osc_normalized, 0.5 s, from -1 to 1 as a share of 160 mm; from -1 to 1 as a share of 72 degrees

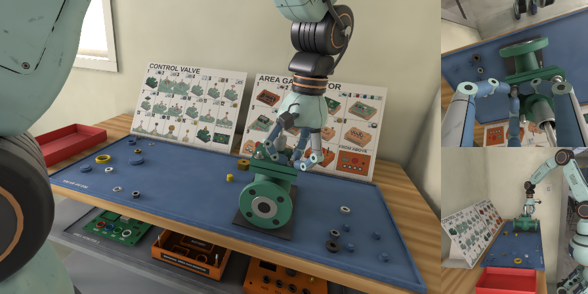R 374 -233 1007, 0 1 -100, 69 72 1, 18, tips 0 -17 133, 15 8 132, -15 8 132. Base. Camera -106 -242 1238, 86 30 -41, 36 -93 6

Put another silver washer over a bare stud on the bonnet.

[0.000, 0.000, 0.094, 0.000, 0.000, 0.000, 0.63, 0.000, -0.021, 0.000, 0.013, 0.012, 0.000, -0.018, 0.014, 0.000, 0.000, 0.000, 0.000]
